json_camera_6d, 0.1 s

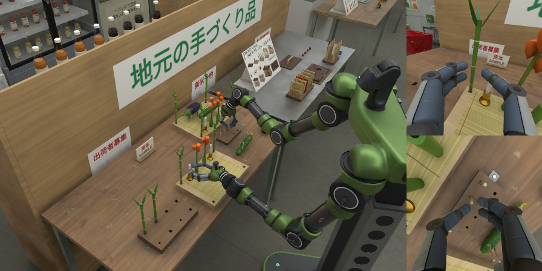R 155 -63 2119, 7 71 70, 99 -14 3, 12, tips 0 -15 145, 12 14 146, -12 14 147. L -46 166 1711, -96 -14 23, 27 -63 73, 24, tips 0 21 146, 12 -20 146, -12 -20 147. Base. Camera 1372, 3 -77 -64
{"right": {"position": [0.155, -0.063, 2.119], "rotation": [-0.120, -0.689, 0.714, 0.990, -0.136, 0.035], "gripper": 0.012, "thumb": [0.000, -0.015, 0.145], "index": [0.012, 0.014, 0.146], "middle": [-0.012, 0.014, 0.147]}, "left": {"position": [-0.046, 0.166, 1.711], "rotation": [-0.040, -0.767, -0.641, 0.271, -0.625, 0.732], "gripper": 0.024, "thumb": [0.000, 0.021, 0.146], "index": [0.012, -0.020, 0.146], "middle": [-0.012, -0.020, 0.147]}, "base": [0.000, 0.000, 0.000]}

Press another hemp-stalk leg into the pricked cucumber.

{"right": {"position": [0.150, -0.052, 2.131], "rotation": [-0.129, -0.689, 0.713, 0.989, -0.138, 0.046], "gripper": 0.012, "thumb": [0.000, -0.015, 0.146], "index": [0.012, 0.014, 0.146], "middle": [-0.012, 0.014, 0.146]}, "left": {"position": [-0.046, 0.165, 1.711], "rotation": [-0.039, -0.767, -0.641, 0.271, -0.625, 0.732], "gripper": 0.025, "thumb": [0.000, 0.022, 0.146], "index": [0.012, -0.020, 0.146], "middle": [-0.012, -0.021, 0.147]}, "base": [0.000, 0.000, 0.000]}
